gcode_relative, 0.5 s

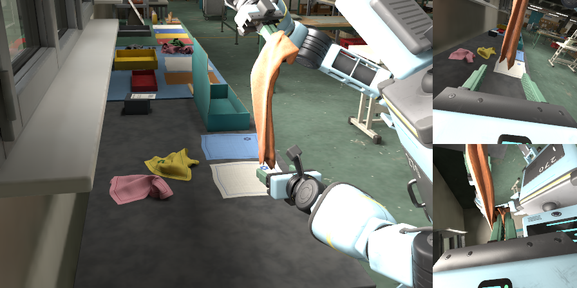R 478 -59 508, -53 58 -62, -74 -67 1, 4. L 471 53 229, 34 -92 -18, -94 -34 -1, 75. Base. Camera 553 1015 710, 6 -92 -40, -100 -7 2

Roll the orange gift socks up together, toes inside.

T1 G91 G1 X0.0 Y0.0 Z0.0 A0.0 B0.0 C0.0 S0.4
T2 G91 G1 X3.1 Y-8.2 Z7.6 A2.9 B1.1 C0.0 S74.7
